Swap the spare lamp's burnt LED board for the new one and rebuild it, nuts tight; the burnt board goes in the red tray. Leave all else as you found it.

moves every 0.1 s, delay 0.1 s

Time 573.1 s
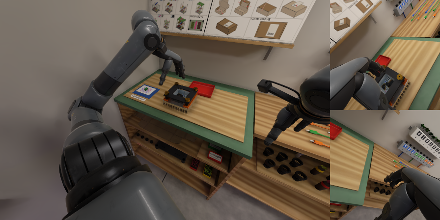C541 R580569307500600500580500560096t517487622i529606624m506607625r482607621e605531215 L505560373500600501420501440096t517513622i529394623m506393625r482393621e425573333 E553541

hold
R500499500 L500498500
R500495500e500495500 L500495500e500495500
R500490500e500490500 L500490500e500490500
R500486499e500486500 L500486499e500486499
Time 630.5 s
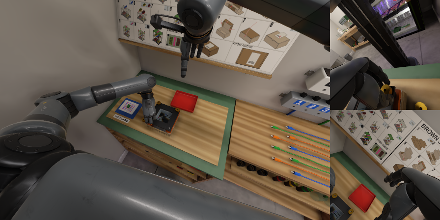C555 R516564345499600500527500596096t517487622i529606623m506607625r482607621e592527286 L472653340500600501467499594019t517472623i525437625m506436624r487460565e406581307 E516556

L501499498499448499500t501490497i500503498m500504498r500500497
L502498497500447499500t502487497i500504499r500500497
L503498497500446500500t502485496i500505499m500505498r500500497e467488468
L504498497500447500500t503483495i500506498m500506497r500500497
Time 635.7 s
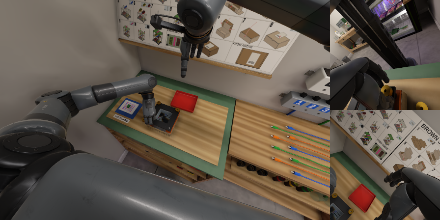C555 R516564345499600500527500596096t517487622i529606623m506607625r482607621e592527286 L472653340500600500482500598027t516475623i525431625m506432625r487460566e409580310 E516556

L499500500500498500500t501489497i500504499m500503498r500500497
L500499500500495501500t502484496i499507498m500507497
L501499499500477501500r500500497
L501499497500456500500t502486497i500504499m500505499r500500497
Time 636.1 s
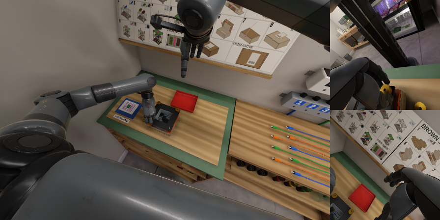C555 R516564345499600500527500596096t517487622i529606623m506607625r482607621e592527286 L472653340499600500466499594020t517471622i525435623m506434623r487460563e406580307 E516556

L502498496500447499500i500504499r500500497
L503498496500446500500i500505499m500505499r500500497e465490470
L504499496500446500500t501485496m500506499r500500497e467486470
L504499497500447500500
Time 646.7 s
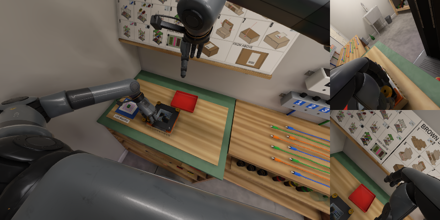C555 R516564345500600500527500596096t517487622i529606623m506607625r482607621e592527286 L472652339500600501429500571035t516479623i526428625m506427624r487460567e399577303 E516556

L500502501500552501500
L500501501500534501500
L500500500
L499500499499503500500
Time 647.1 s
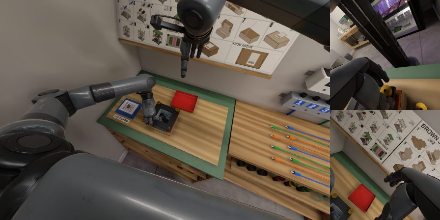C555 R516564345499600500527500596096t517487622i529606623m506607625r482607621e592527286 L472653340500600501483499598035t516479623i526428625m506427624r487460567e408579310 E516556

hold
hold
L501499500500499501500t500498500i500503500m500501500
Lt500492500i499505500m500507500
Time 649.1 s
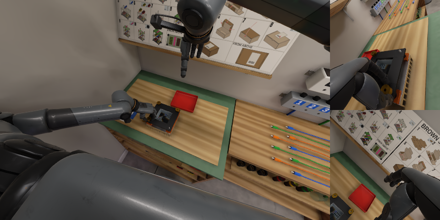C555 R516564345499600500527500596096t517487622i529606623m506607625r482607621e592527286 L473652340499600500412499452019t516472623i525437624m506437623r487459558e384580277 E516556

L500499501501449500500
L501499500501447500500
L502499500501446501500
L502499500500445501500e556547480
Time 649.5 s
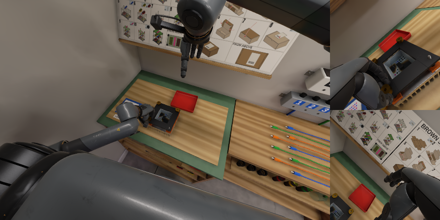C555 R516564345500600500527500596096t517487622i529606623m506607625r482607621e592527286 L473653339500600500471500404019t517471623i525436624m506436624r486458556e399605258 E516556

L501500501500445500500
L501500502500449501500
L501500501500468501500
L501500501500489501500
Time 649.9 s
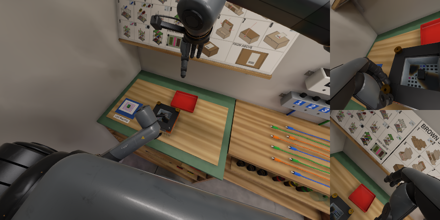C555 R516564345500600500527500596096t517487622i529606623m506607625r482607621e592527286 L473653340500600500544500410019t516471623i525436624m506436624r486458556e421618256 E516556

hold
hold
Lt502489497i500505498m500505498
L500500501500501500500t500496499i500502499m500502499
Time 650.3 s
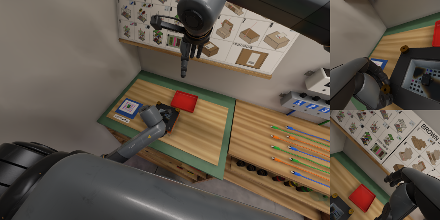C555 R516564345500600500527500596096t517487622i529606623m506607625r482607621e592527286 L474653340500600500548500412019t517471623i525437624m506436624r486458556e422618256 E516556

Lt500501500i500499500m500499500
L500500501500505500500t500501500i500498500m500498500
L501499500500524500500t500501500i500498500m500498500e470488501
L501497498501544500500t500501500i500497500m500497500
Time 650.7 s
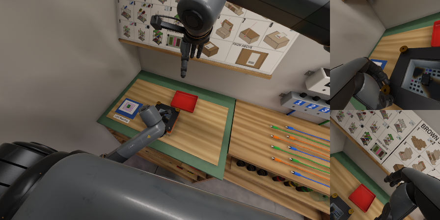C555 R516564345500600500527500596096t517487622i529606623m506607625r482607621e592527286 L473653340500600500544500410022t516474623i525435624m506435624r486458556e420618256 E516556

L499497498501553500500t500505500i501494501m500494501r500501502
L498497499500554500500t501505500i501494501r500501505e442456516
L497498500500554500500r500501505
L498499500500553499500i500498500r500501506
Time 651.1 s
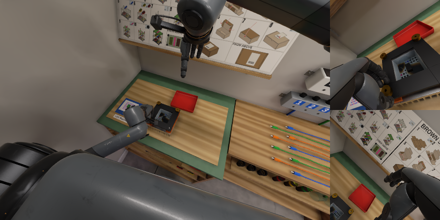C555 R516564345500600500527500596096t517487622i529606623m506607625r482607621e593527286 L474652340499600500463500407033t517479623i526429625m506429624r487459560e392598263 E516556

L500500500499550499500m500499500r500501505
L501499499499547499500r500500504
L501499499500543499500
L500499499500541499500
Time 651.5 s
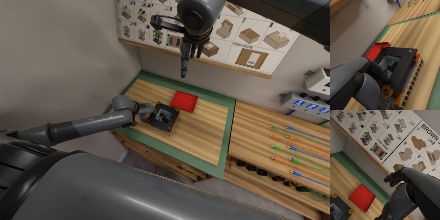C555 R516564345500600500527500596096t517487622i529606623m506607625r482607621e592527286 L473652339499600500410499456035t517479623i526428625m506428625r487460565e383574282 E516556

L500499498499541500500r500500501e510483532
L501498498499542500500
L501498498499548499500
L499499500499552499500
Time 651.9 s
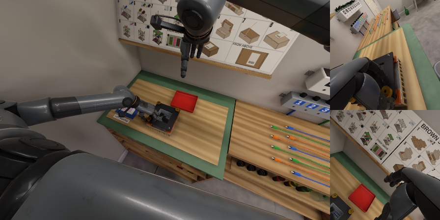C555 R516564345500600500527500596096t517487622i529606623m506607625r482607621e592527286 L473651339499600501402499518035t517479623i526428625m506428625r487459567e389571295 E516556

L498500501499554500500
L498501502499555500500
L499502501500555500500
L500502500500553500500
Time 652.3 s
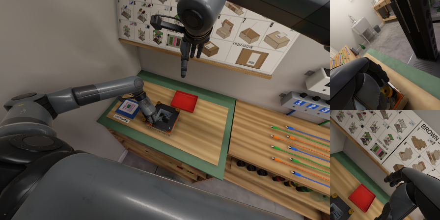C555 R516564345500600500527500596096t517487622i529606623m506607625r482607621e592527286 L472652340500600501445500583035t517480623i526428625m506428625r487459567e403577307 E516556

L500501500499535501500
L500500500499513501500
L500500500
hold
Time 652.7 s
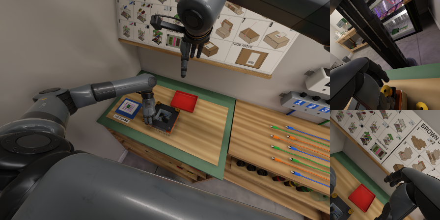C555 R516564345499600500527500596096t517487622i529606623m506607625r482607621e592527286 L472652340500600500483500599035t517480623i526428625m506428625r487459567e409578311 E516556

Lt500498500i500503500m500502500
Lt500492500i499506500m500508500
L501500500501499500500t500490500m500505500
Lt500496500i499506500m500505500
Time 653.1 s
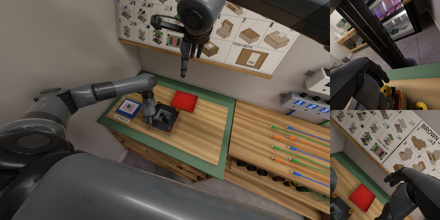C555 R516564345500600500527500596096t517487622i529606623m506607625r482607621e592527286 L472652340500600500483500599026t517475624i525432625m506432625r487459567e409578311 E516556

L500500499500499500500t500500499i500501500m500501500
L500500499500498500500t500495499i500503499m500503499r500500499
L500500499500496500500t501488497i500505498m500505498r500500497e497496500
L500499499500479500500t501484496i499507498m500507497
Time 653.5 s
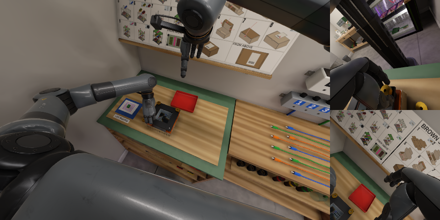C555 R516564345500600500527500596096t517487622i529606623m506607625r482607621e592527286 L473653340500600501480499598021t517473623i525436624m506435624r487459566e408578311 E516556

L501499498500458500500r500500497
L502499498500448500500t501486497r500500497
L503499497500446500500t501488497i500504499m500505498r500500497
L503499497500446499500t501486497i500505499m500506499r500500497e467485470
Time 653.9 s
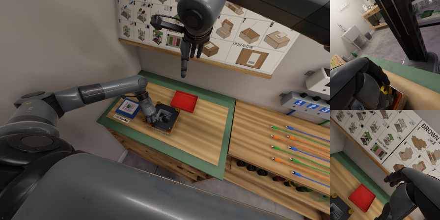C555 R516564345500600500527500596096t517487622i529606623m506607625r482607621e592527286 L473652340499600501426499567019t517472623i525438624m506436624r487459562e396575300 E516556

L504499498500447499500t502484496m500507498r500500497
L503500499500451500500
L502500500501456500500t503483495r500499498
L501500501501459499500i500505498r500499498
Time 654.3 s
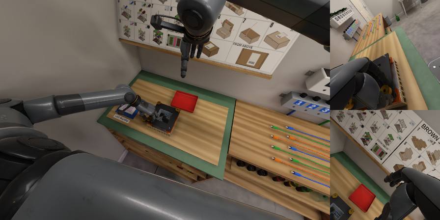C555 R516564345499600500527500596096t517487622i529606623m506607625r482607621e592527286 L473652339499600500400499496019t516472623i525438624m506436624r487459559e385569289 E516556

L500500502501461499500e492521468
L500500502501459500500
L499500503501454500500r500499499
L499499503501450500500
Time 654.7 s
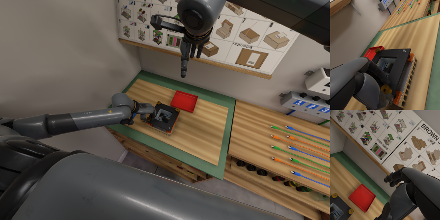C555 R516564345499600500527500596096t517487622i529606623m506607625r482607621e592527286 L474652339500600499421500439018t517472623i525438624m506436624r487458557e385584273 E516556

L500499502501447501500
L501500501501446501500
L501499501501445501500
L500500502500446501500
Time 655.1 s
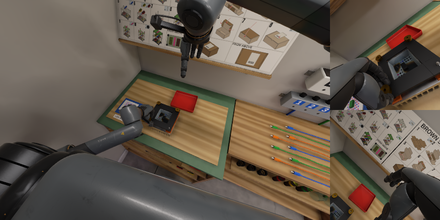C555 R516564345500600500527500596096t517487622i529606623m506607625r482607621e592527286 L474653339501600500488500401018t517471623i525437624m506436624r486457556e403609257 E516556

L500500502500448501500e559533499
L500500501500467501500
L500500501500488501500
Lt501488497i500505499
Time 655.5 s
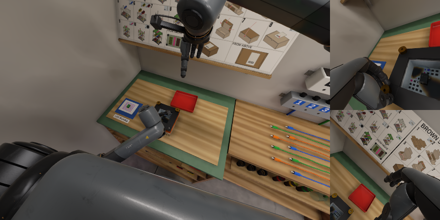C555 R516564345499600500527500596096t517487622i529606623m506607625r482607621e592527286 L473652340500600501547501412018t517471623i525438624m506435624r486457556e419617257 E516556

Lt501489497i500503499m500506497
Lt501491498m500505498
Lt500496499i500501499m500502499
L499500500t500500499i500499500m500499500
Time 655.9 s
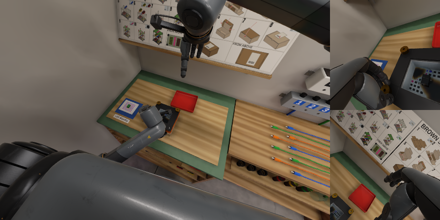C555 R516564345500600500527500596096t517487622i529606623m506607625r482607621e592527286 L474652340500600501548501412019t517472623i525437624m506436624r486457556e420617257 E516556

L499500500500502500500t500501500
L499500500500505500500t500501500i500498500m500498500
L499499499500522500500t500501500i500497500m500497500
L500497498500542500500t500504500i500495500m500494500r500500501e451475501
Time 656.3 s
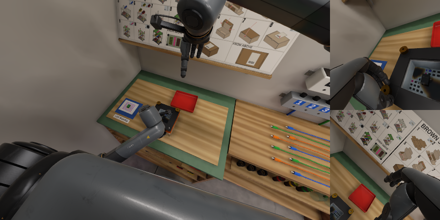C555 R516564345499600500527500596096t517487622i529606623m506607625r482607621e592527286 L474652340500600501540501409023t517475623i525436624m506434624r486457556e415615256 E516556

L499497498500553500500t500505500i501494501m500494500r500501505
L498498499500555500500t500504500i500495501
L498499500500555500500r500501505e448447526
L499499501500554500500i500498500r500501505
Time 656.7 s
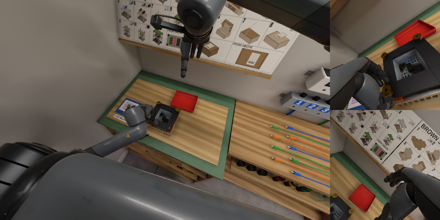C555 R516564345500600500527500596096t517487622i529606623m506607625r482607621e593527286 L473652340499600501465500406034t517479623i526429625m506427624r487458561e392597263 E516556

L501499500499551499500r500501505
L502500498499547499500
L501499498499543499500
L500499498499541500500r500500501
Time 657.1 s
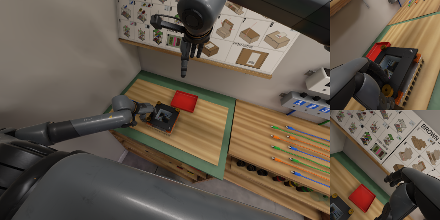C555 R516564345500600500527500596096t517487622i529606623m506607625r482607621e592527286 L473651339499600501410499456035t517479623i526428625m506427624r487460566e383572283 E516556

L500499498500540500500
L501498498499542500500e514499525
L501498499499547499500
L500499500499551499500
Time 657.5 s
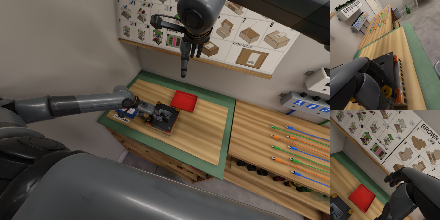C555 R516564345500600500527500596096t517487622i529606623m506607625r482607621e592527286 L473651339498600501401498516036t517479623i526428625m506427624r487460567e389569295 E516556

L499500501499554500500
L498501501499555500500
L499502501499556500500
L500502500499554501500e536506527
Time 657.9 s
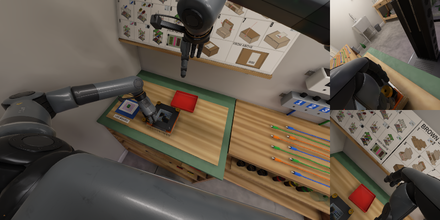C555 R516564345500600500527500596096t517487622i529606623m506607625r482607621e592527286 L472652340500600501444499583036t517480623i526428625m506427624r487460567e403576307 E516556

L500501500500536501500
L500500500500515501500
hold
hold
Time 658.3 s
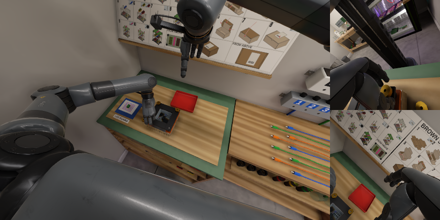C555 R516564345499600500527500596096t517487622i529606623m506607625r482607621e592527286 L472652340500600501484499599036t517479623i526428625m506427624r487460567e409576312 E516556

hold
hold
L501500500500499500500t500496500i500504500m500504500
Lt500490500i499510500m500510500
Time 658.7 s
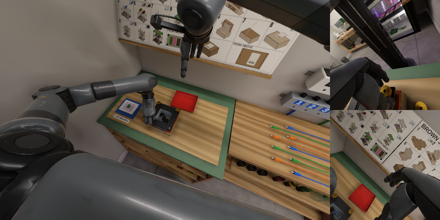C555 R516564345500600500527500596096t517487622i529606623m506607625r482607621e592527286 L472652340499600501484499599035t517479623i526428625m506427624r487460567e409577312 E516556

L500500499499499500500t500498500i500501500m500501500
L500500499499498499500t500492499i500503499m500503499r500500498
Lt501487497i500504498m500504498r500500497
L500500500500495500500t501484496i499507498m500507498r500500497
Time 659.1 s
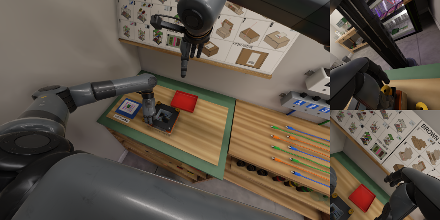C555 R516564345500600500527500596096t517487622i529606623m506607625r482607621e592527286 L473652340500600500481500598024t517474623i525434624m506433624r487460566e409577311 E516556

L501500499500476500500r500500497
L502499497500456500500t502485496i500505499m500506498r500500497
L502499496500447500500i500506499r500500497
L503499496499445500500r500500497e466487472
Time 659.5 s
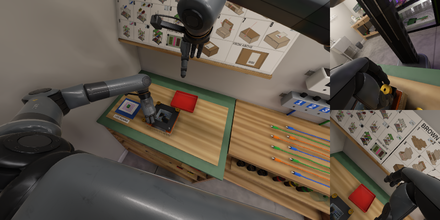C555 R516564345499600500527500596096t517487622i529606623m506607625r482607621e592527286 L473652340500600500440499580019t517472623i525437623m506436623r487460562e399575303 E516556

L504499497499446500500
L505499497500447500500i500504499r500499497
L504500498500451500500
L502501499500457499500
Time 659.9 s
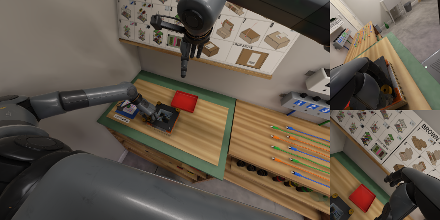C555 R516564345500600500527500596096t517487622i529606623m506607625r482607621e592527286 L473652339499600500401499511019t516472623i525438624m506436623r487459558e387569292 E516556

L501500500501461499500m500504499r500499499
L501500500501462500500
L501500501500459500500e497537462
L500500502500456500500
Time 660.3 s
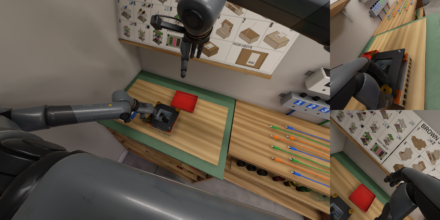C555 R516564345499600500527500596096t517487622i529606623m506607625r482607621e592527286 L473652339499600499411499454019t516471623i525437624m506435624r487458557e383575280 E516556

L500500502501451500500
L501500501502447501500
L501500501501445501500
L501500501500445501500
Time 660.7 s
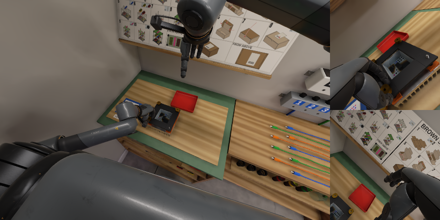C555 R516564345500600500527500596096t517487622i529606623m506607625r482607621e592527286 L474653339500600499467499406019t517471623i525436624m506435624r486458557e395601262 E516556

L501500502500444501500
L500501502500446501500e560536499
L500501501500465501500
hold
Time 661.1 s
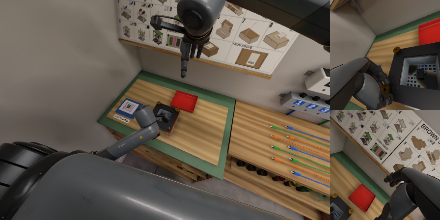C555 R516564345500600500527500596096t517487622i529606623m506607625r482607621e592527286 L474652340501600500543499410019t517471623i525436624m506435624r486458557e417616259 E516556

L500500501500498501500i499506498m500506498
hold
hold
L500499501
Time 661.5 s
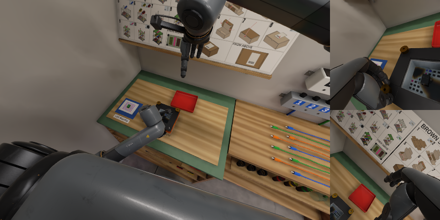C555 R516564345500600500527500596096t517487622i529606623m506607625r482607621e592527286 L474652340501600500548500412018t517471623i525436624m506435624r486458557e418616259 E516556

L500497501
L500495501
L500495501
L500497500
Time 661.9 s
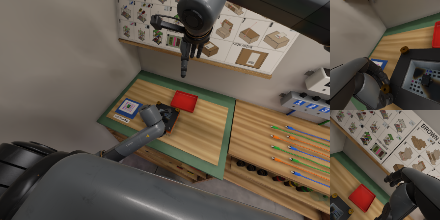C555 R516564345500600500527500596096t517487622i529606623m506607625r482607621e592527286 L474651340500600500548500412018t517471623i525436624m506435624r486458557e418616260 E516556

hold
hold
L499490500
L498482500500503501500t502488497
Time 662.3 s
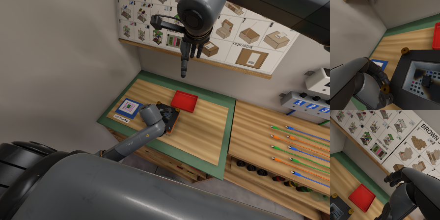C555 R516564345500600500527500596096t517487622i529606623m506607625r482607621e592527286 L474650340500600500548500412018t517471623i525436624m506435624r486458557e418616260 E516556

L496484499500511501500t502489497i500505499m500505498
L492490500500519500500t501490497
L488496500500527500500e460479494
L485500499500535500500t501491498e450469492
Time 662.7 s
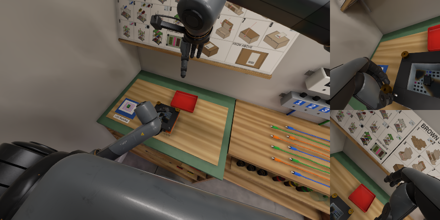C555 R516564345499600500527500596096t517487622i529606623m506607625r482607621e592527286 L471644340500600500528500404019t517471623i525436624m506435624r487458557e407611259 E516556

L482503499500540499500e447460492
L481504499500544499500m500504499e447450497
L481506499500545499500e452441506
L481508500500545499500i500504499e459433519
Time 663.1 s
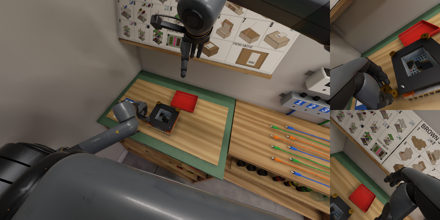C555 R516564345499600500527500596096t517487622i529606623m506607625r482607621e592527286 L464646340499600499466499406019t517471623i525436624m506435624r486458557e385590259 E516556

L482511500500544499500t501491498m500504498e470430532
L483513500500542499500e483427545
L484514501500536499500e496438546
L483514502500529500500e504460536
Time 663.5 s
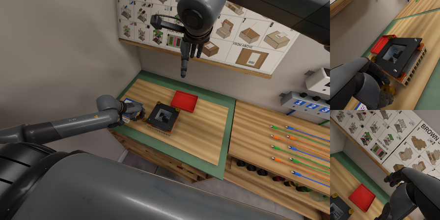C555 R516564345500600500527500596096t517487622i529606623m506607625r482607621e592526286 L456651339499600500416499446019t517471623i525436624m506435624r486458557e377561275 E516556

L485515502500526500500e507486525
L487518501499528500500
L487524500499533499500
L487529500500535498500
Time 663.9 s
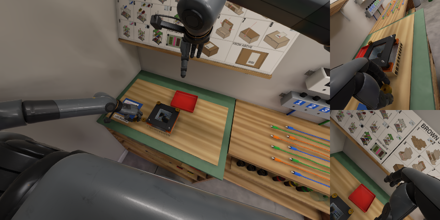C555 R516564345499600500527500596096t517487622i529606623m506607625r482607621e592527286 L449659340498600500401498486019t517471623i525436624m506435624r486458557e380563283 E516556

L489526501500530499500
L491520501500524500500
L495511500500513500500
L499503499500504500500
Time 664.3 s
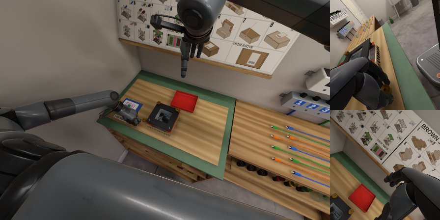C555 R516564345500600500527500596096t517487622i529606623m506607625r482607621e592527286 L445669340500600500404500526019t517471623i525436624m506435624r486458557e385573287 E516556

hold
hold
L499500500
L500502500
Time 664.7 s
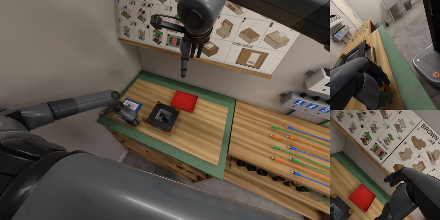C555 R516564345500600500527500596096t517487622i529606623m506607625r482607621e592527286 L445669340500600500404500528019t517471623i525436624m506435624r487458557e385573287 E516556

L500504500
L500505500
L500505500
L500505500
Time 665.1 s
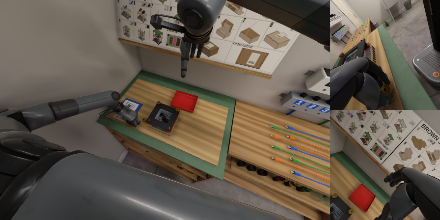C555 R516564345500600500527500596096t517487622i529606623m506607625r482607621e592527286 L444671340500600500404500528019t517471623i525436624m506435624r486458557e386575287 E516556

L500505500
L500499500
hold
hold
